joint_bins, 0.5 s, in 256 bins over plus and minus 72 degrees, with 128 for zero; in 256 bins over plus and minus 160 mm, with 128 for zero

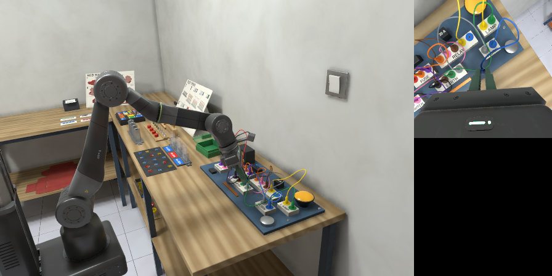R joints 14 32 77 -11 51 29, 612 -234 924, 30 -23 -93, -60 -80 0, 10. Torso joints 314. Base. Camera 52 -1012 1483, 44 81 -38, 87 -49 -6

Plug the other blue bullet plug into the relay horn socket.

126 140 133 83 89 169 0 128 128 128 128
